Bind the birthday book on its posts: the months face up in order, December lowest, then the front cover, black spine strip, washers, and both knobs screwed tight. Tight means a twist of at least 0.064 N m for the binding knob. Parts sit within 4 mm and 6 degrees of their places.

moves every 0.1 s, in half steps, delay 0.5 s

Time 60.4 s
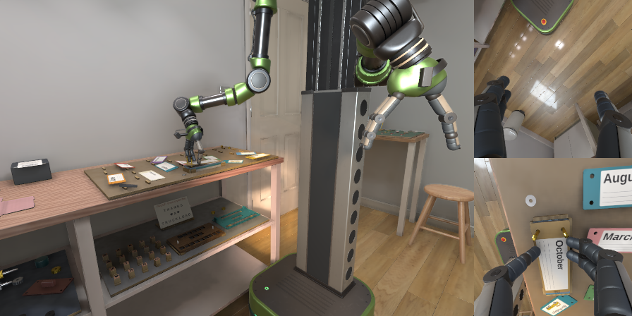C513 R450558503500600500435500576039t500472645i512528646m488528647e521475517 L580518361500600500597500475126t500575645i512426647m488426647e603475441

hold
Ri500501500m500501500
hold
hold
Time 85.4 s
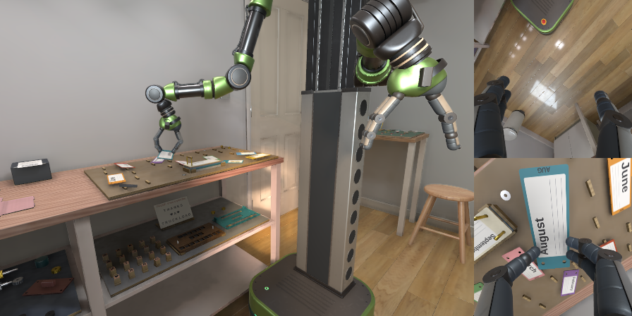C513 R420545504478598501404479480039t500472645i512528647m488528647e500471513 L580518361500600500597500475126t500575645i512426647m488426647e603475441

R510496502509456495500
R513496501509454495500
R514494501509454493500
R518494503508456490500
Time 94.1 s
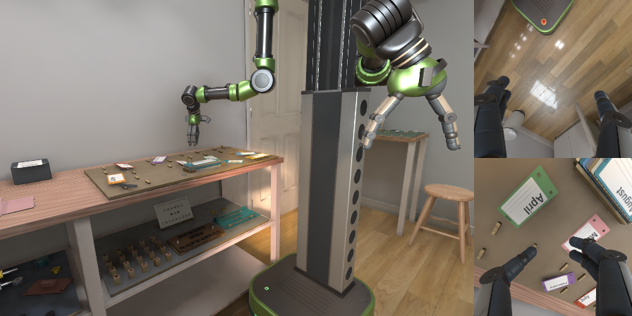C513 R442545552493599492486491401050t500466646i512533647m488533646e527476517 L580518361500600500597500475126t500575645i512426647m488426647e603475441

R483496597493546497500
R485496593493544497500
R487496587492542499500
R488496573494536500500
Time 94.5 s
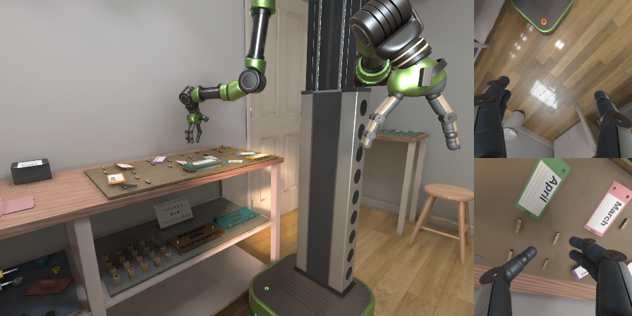C513 R439544569490599490459487410050t500466646i512533647m488533646e516475522 L580518361500600500597500475126t500575645i512426647m488426647e603475441

R492496557496528499500
R498496533498516499500
hold
hold
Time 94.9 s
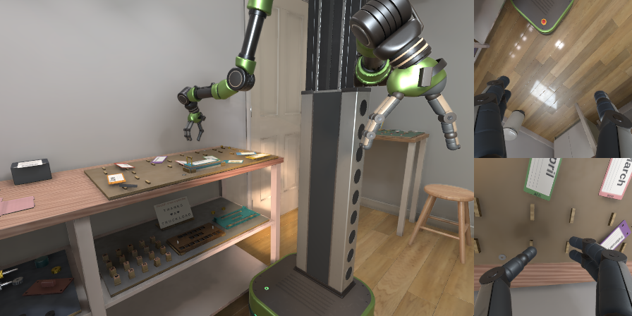C513 R435544587488599488434483427050t500466646i512533647m488533646e501470534 L580518362500600500597500475126t500575645i512426647m488426647e603475441

hold
hold
hold
B502500500
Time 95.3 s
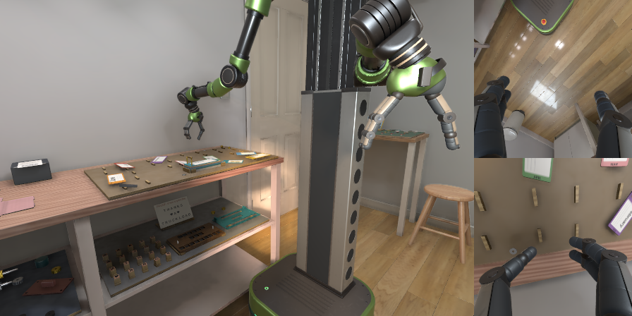C513 R434544595487598487425482436050t500466646i512533647m488533646e496467540 L580518362500600500597500475126t500575645i512426647m488426647e603475441

B507500500
B515500500
B524500500
B532500500
B538500500
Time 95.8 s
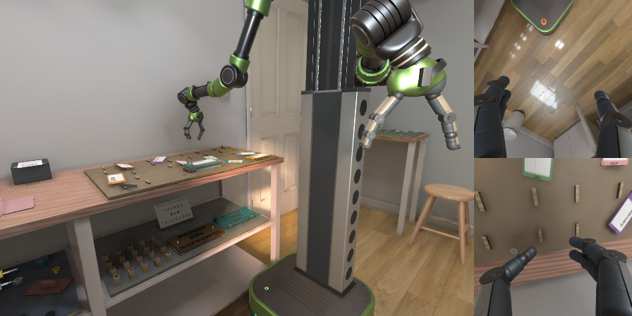C513 R434544595487598487425482436050t500466646i512533647m488533646e496467540 L580518362500600500597500475126t500575645i512426647m488426647e602475441

B544499500
B550499500
B554500500
B557500500
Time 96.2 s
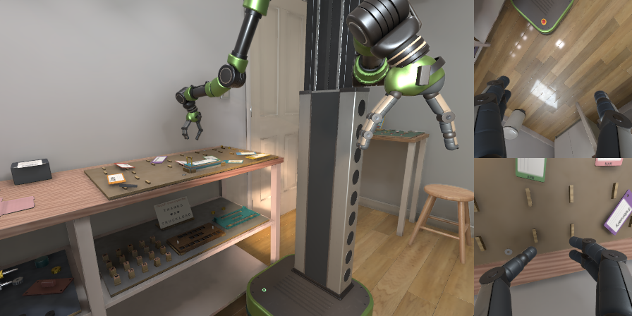C513 R429543591487598487425481436050t500466646i512533647m488533646e488467534 L575518358500600499597500475126t500575645i512426647m488426647e595475435

B560499500
B562499500
B562500500
B561500500
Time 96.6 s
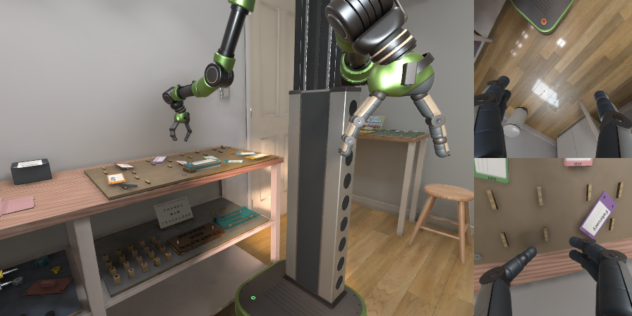C513 R413544577487598487425482436050t500466646i512533647m488533646e472467521 L559518344500600500597500475126t500575645i512426647m488426647e579475422

B559499500
B556499500
B552500500
B547500500
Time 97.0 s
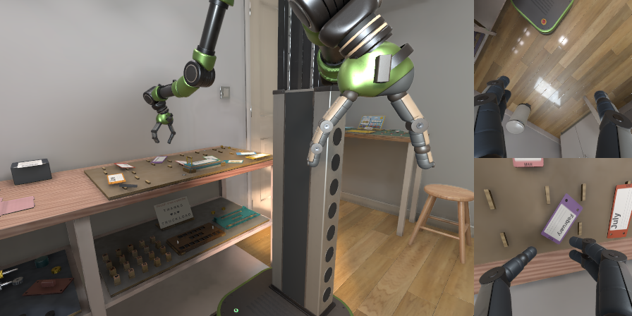C513 R393544560487598487425482436050t500466646i512533647m488533646e452467504 L538518327500600500597500475126t500575645i512426647m488426647e559475405

B542499500
B535499500
B528500500
B520500500
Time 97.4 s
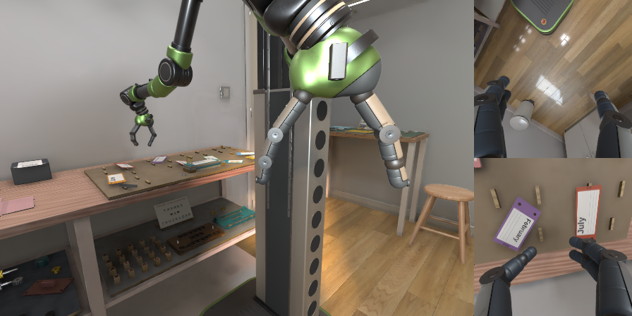C513 R373544544487598487425482436050t500466646i512533647m488533646e433467488 L519518311500600500597500475126t500575645i512426647m488426647e540475389

B512500500
hold
hold
hold
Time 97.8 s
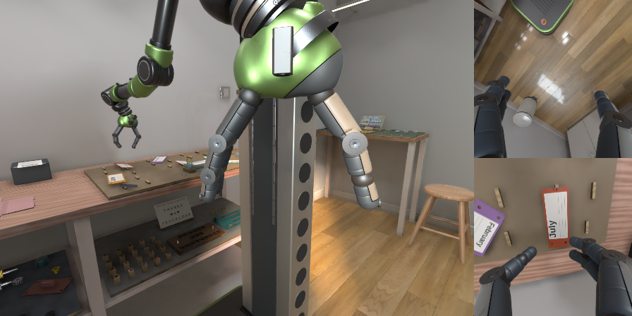C513 R361544534487598487425482436050t500466646i512533647m488533646e423467480 L506518301500600500597500475126t500575645i512426647m488426647e530475381

hold
hold
R499504497
R501524498
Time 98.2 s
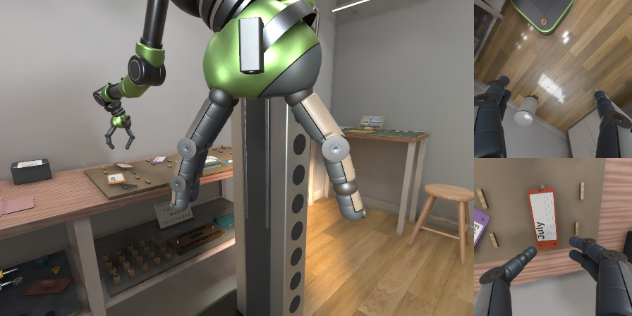C513 R357544530487598487425482436050t500466646i512533647m488533646e419467476 L502518297500600500597500475126t500575645i512426647m488426647e525475377

R503546499
R503560499
R503558499
R503542499500502500500 L504500501
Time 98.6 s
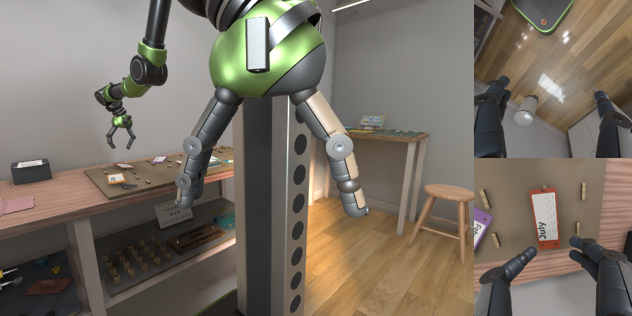C513 R357544531487598487425482436050t500466646i512533647m488533646e419467476 L503518297500600500597500475126t500575645i512426647m488426647e525475377

R503524499
hold
R503502499
hold
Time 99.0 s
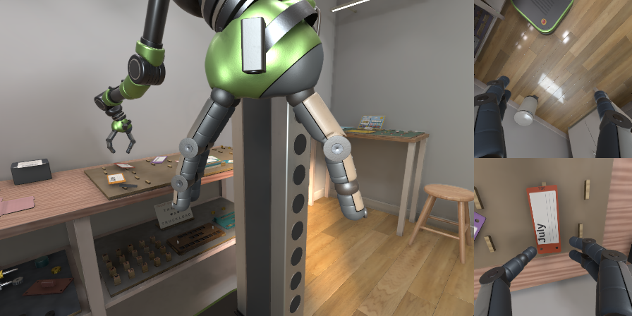C513 R357552530487598487425482436050t500466646i512533647m488533646e416466478 L502518297500600500597500475126t500575645i512426647m488426647e525475377

hold
hold
hold
hold
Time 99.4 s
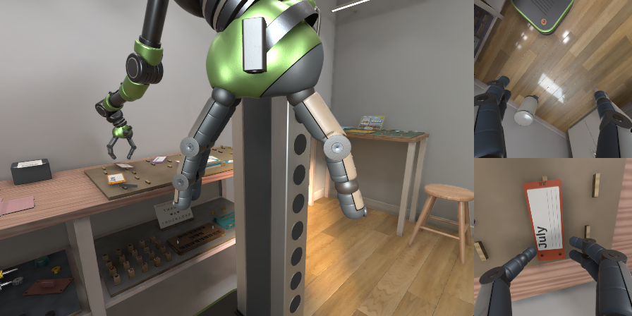C513 R357556530487598487424482437050t500466646i512533647m488533646e415465479 L502518297500600500597500475126t500575645i512426647m488426647e525475377

hold
hold
R504498500
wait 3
R506512502
R507526505
R506532502500498500500
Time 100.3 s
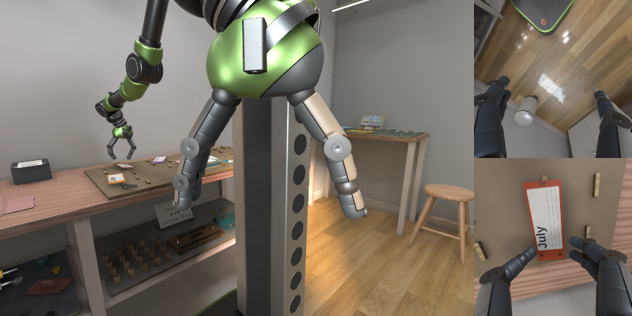C513 R357556530487598487424482437050t500466646i512533647m488533646e415465479 L502518297500600500597500475126t500575645i512426647m488426647e525475377

R502528501
R501520498
R501514498502500501500
hold
hold
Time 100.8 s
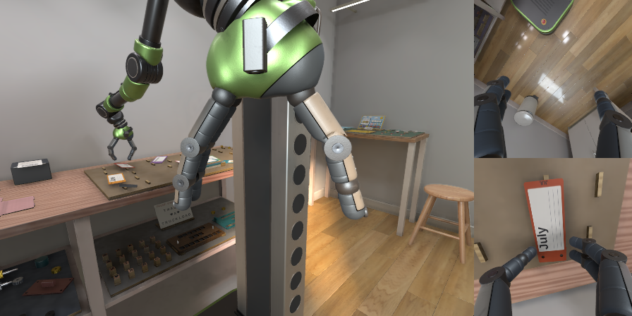C513 R357558530487598487424482437050t500466646i512533647m488533646e414464479 L502518297500600500597500475126t500575645i512426647m488426647e525475377

hold
Rt500505500i500496500m500496500
Ri500495500m500495500
Rt500506500i500495500m500495500
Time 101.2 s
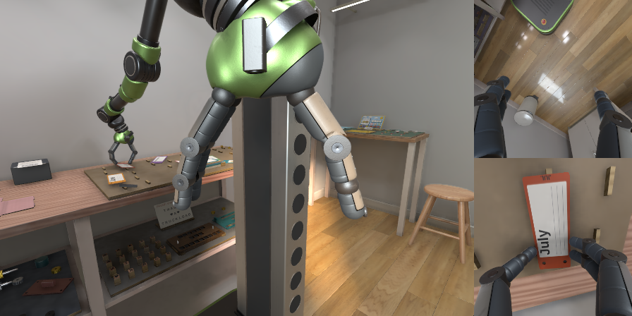C513 R357563530487598488425482436050t500466646i512533647m488533646e411463481 L502518297500600500597500475126t500575645i512426647m488426647e525475377

Rt500506500i500495500m500495500
Rt500506500i500495500m500495500
Rt500501500i500495500m500499500
Rt500505498i500497499m500497499
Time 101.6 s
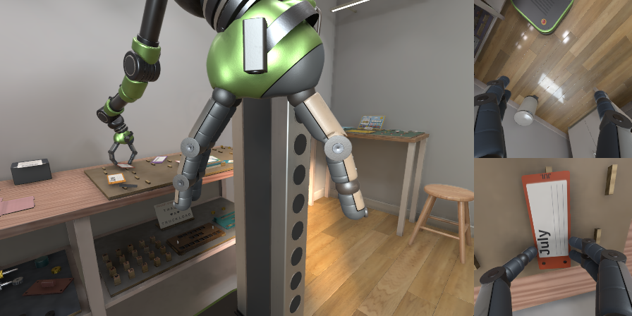C513 R357563530487598488425483436046t500468646i512531647m488531647e411463481 L502518297500600500597500475126t500575645i512426647m488426647e525475377

Rt500509497i500494498m500494498
Rt500513496i500491498m500491498
R503494499
R503490499
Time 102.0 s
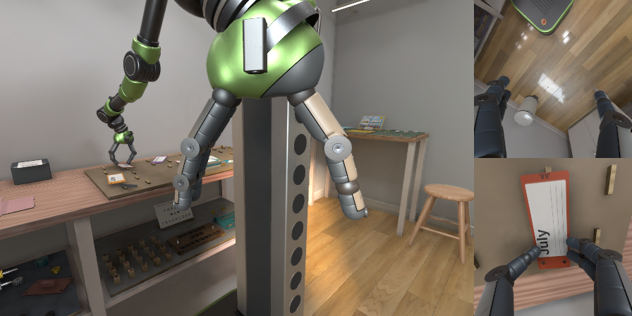C513 R357563530487598488425482436039t500472646i512528647m488528647e411463481 L502518297500600500597500475126t500575645i512426647m488426647e525475377

R503482499
R502476501
R503474499
R503476499
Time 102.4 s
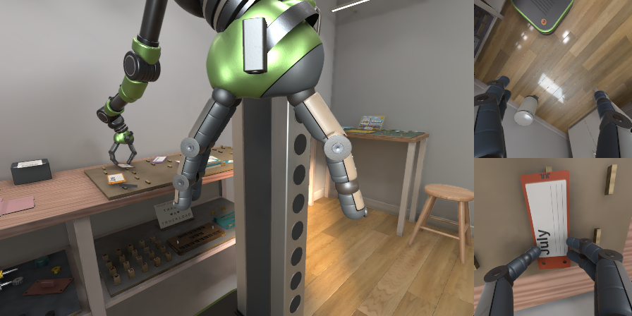C513 R357563530487598488425482436039t500473646i512529647m488529647e412463481 L502518297500600500597500475126t500575645i512426647m488426647e525475377

R502482501
hold
hold
hold
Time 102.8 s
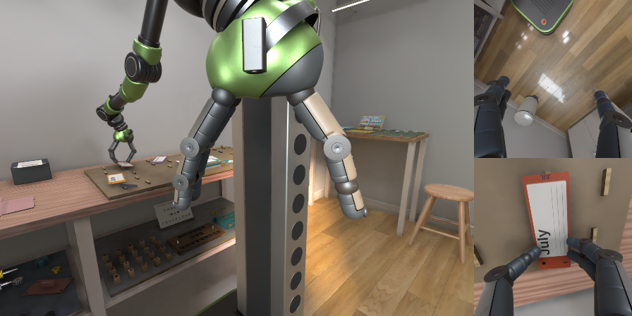C513 R357560530487598488425482436039t500473645i512529647m488529647e414464479 L502518297500600500597500475126t500575645i512426647m488426647e525475377

R503484493500496500500
R504470484503488499500
R507464466506478500500
R510466448509468499500
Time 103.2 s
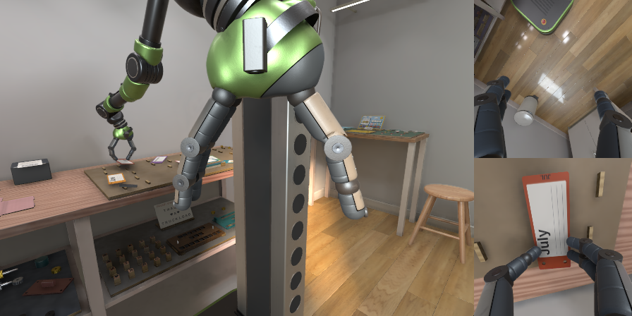C513 R357558530487598488425482436039t500473645i512529647m488529647e414465479 L502518297500600500597500475126t500575645i512426647m488426647e525475377

R511470433509460499500
R510474426509456499500
R510476426509456499500
R510478425509456499500
R510478425507456498500
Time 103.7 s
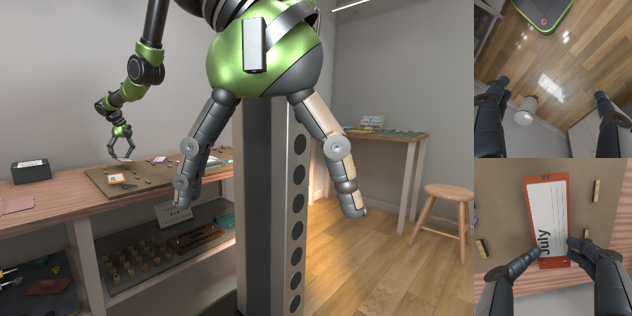C513 R357553527489599489430484430039t500473645i512529647m488529647e420469473 L502518297500600500597500475126t500575645i512426647m488426647e525475377

R510478425507456498500
R510476425508456497500
R510478425508456497500
R510478425506456496500
